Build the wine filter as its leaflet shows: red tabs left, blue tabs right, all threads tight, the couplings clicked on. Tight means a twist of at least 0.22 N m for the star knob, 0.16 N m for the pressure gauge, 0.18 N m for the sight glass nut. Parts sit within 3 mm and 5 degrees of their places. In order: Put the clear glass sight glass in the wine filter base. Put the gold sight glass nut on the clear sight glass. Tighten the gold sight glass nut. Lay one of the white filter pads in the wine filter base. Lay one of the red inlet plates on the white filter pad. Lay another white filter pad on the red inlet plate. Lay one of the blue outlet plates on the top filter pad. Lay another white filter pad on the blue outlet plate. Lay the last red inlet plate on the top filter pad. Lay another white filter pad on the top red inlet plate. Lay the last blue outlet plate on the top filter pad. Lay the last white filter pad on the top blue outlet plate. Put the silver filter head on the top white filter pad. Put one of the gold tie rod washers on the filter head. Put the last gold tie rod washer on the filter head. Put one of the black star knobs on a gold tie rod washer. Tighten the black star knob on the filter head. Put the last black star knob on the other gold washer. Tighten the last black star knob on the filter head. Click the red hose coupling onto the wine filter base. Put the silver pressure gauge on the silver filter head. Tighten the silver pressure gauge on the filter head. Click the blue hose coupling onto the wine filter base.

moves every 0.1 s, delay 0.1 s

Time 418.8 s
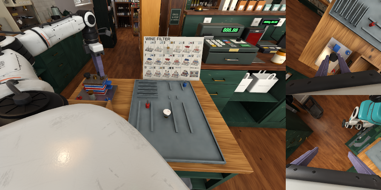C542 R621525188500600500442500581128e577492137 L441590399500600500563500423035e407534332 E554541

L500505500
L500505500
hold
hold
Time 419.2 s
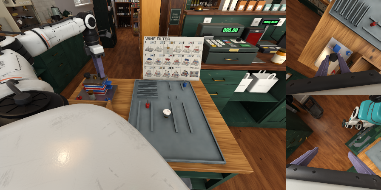C541 R621525188500600500442500581128e577492137 L441592399500600500563500423035e407534332 E554541

hold
L500502500500524500500
L500501499500548500500
L500501499500558500500
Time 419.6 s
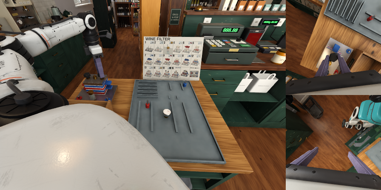C541 R621525188500600500442500581128e577492137 L441592399500600500543500410035e407534332 E554541

L500501499500559500500e500503501
L500501499500559500500
L500501499500559500500
L499501499500559500500
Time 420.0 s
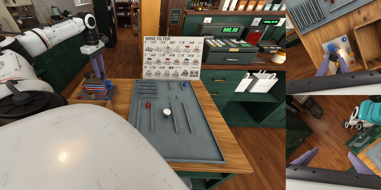C542 R621524188500600500442500581128e577492137 L441592399500600500459500409035e407534332 E554541

L499501499500559500500
L499501500500559500500
L499501500500559500500
L499501500500559501500
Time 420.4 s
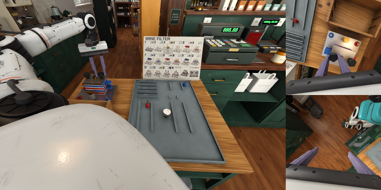C541 R621525188500600500442500581128e577492137 L441592399500600500404500473035e407534332 E554541

L499501500500558501500e499503499
L499501500500558500500
L499501500500559500500
L499501500500559500500
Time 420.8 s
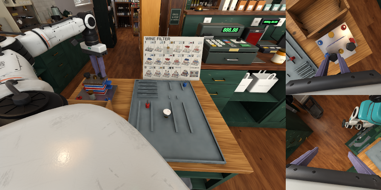C541 R621525188500600500442500581128e577492137 L441592399500600500418500557035e407534332 E554541

L499501500500558500500
L499501500501558500500
L499501500501558500500
L499500500500558500500
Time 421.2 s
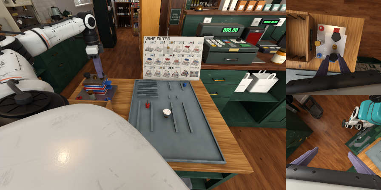C541 R621525188500600500442500581128e577492137 L440592399500600500492500600035e407534332 E554541

L500500500500558500500e499503499
L500500500501558500500
L500500500501558500500
L500500500500559500500
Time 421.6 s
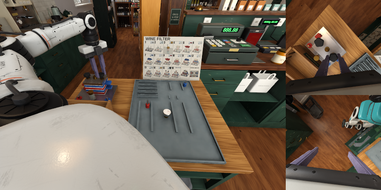C542 R621525188500600500442500581128e577492137 L441592399500600500571500571035e407534332 E554541

L500500500500559500500
L500500500500558500500
L500500500500554500510
L500500500500534500500
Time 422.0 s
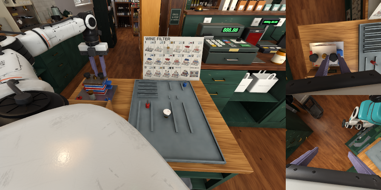C542 R621525188500600500442500581128e577492137 L441592399500600500600500491035e407534332 E554541

L500500500500512500500
L500500500
hold
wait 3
L500500500500477500500e499504499
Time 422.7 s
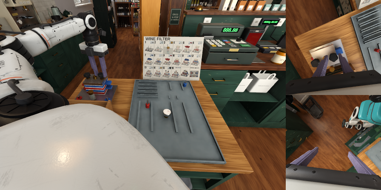C541 R621525188500600500442500581128e577492137 L441592399500600500596500472045e407534332 E554541

L500500500500454500500
L500500500500446500500
L500500500500445500500
L500500500500445500500
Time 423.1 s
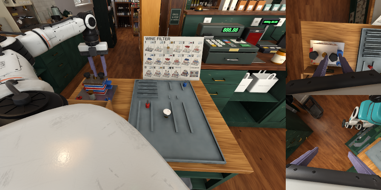C542 R621525188500600500442500581128e577492137 L441592399500600500597500525045e407534332 E554541

L500500500500445500500
L500500500500445500500
L500500500500445500500
L500500500500445500500e499502499
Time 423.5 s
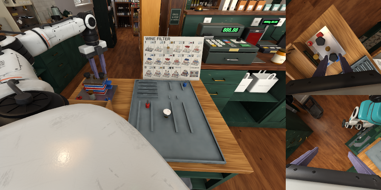C542 R621525188500600500442500581128e577492137 L441592399500600500547500588045e407534332 E554541

L500500500500445500500
L500500500500445500500
L500500500500445500500
L500500500500445500500
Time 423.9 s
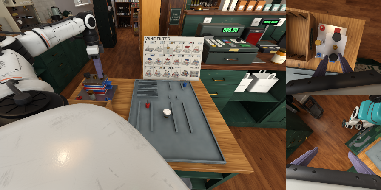C542 R621525188500600500442500581128e577492137 L441592399500600500467500594045e407534332 E554541

L500500499500445500500
L500500500500445500500e500504501
L500500500500445500500
L500500500500445500500
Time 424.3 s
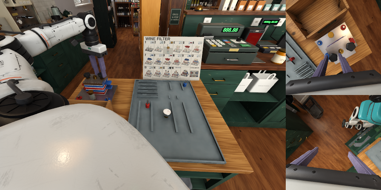C541 R621525188500600500442500581128e577492137 L440592399500600500408500539045e407534332 E554541

L500500499500445500500
L500500500500445499500
L500500500500445499500
L500500500500445500500
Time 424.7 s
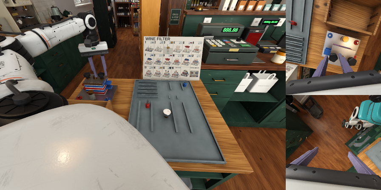C541 R621525188500600500442500581128e577492137 L441592399500600500409500459045e407534332 E554541

L500500500500445500500
L500500500500446500500
L500500500500445500500e499503499
L500500500500445499500
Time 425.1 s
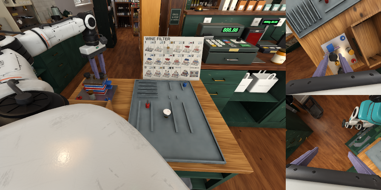C541 R621525188500600500442500581128e577492137 L440592399500600500468500405045e407534332 E554541

L500500501500445500500
L500500500500445500500
L501500500500449500460
L500500500500468500460
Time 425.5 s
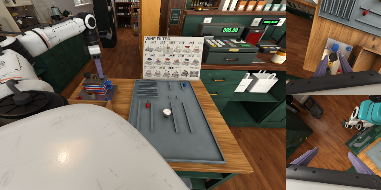C542 R621525188500600500442500581128e577492137 L441592399500600500549500413045e407534332 E554541

L500501500500489500460
hold
L500500500500500500460
hold
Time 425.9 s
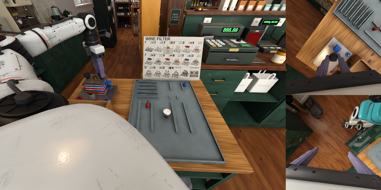C542 R621525188500600500442500581128e577492137 L441592399500600500571500430035e407534332 E554541

hold
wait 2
L500500500500523500500
L500500500500546500500
L500500500500554500500
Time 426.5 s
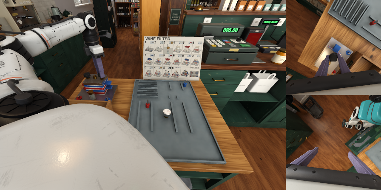C541 R621525188500600500442500581128e577492137 L441592399500600500553500415034e407534332 E554541

L500500500500555500500e500504501
L500500500500555500500
L500500500500555500500
L500500500500555500500
